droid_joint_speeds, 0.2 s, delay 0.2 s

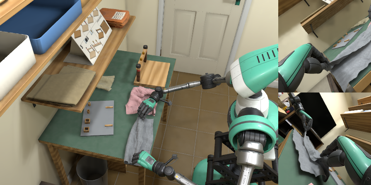R joints 55 31 -55 62 -30 51 64, 617 -35 54, 36 71 -61, -1 66 76, 0, tips 13 39 125, 20 50 126, 4 49 125, -13 47 122, -28 49 110. L joints 9 62 -20 109 -15 -7 72, 575 267 63, 63 -22 -74, -69 26 -67, 0, tips 12 -46 123, 21 -49 125, 4 -50 127, -13 -47 122, -28 -49 110. Torso joints 198. Base. Camera 360 1049 1286, 19 -71 -67, -97 -26 0

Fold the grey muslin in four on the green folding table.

[-0.10, 0.08, 0.01, 0.15, 0.01, -0.06, -0.03, 1.00, 0.000, 0.000, 0.000, 0.000, 0.000, 0.000, 0.000, 0.000, 0.000, 0.000, 0.000, 0.000, 0.000, 0.000, 0.000, -0.28, -0.11, 0.20, 0.08, -0.10, 0.02, -0.05, 1.00, 0.000, 0.000, 0.000, 0.000, 0.000, 0.000, 0.000, 0.000, 0.000, 0.000, 0.000, 0.000, 0.000, 0.000, 0.000, 0.000, 0.000, 0.000, 0.00]
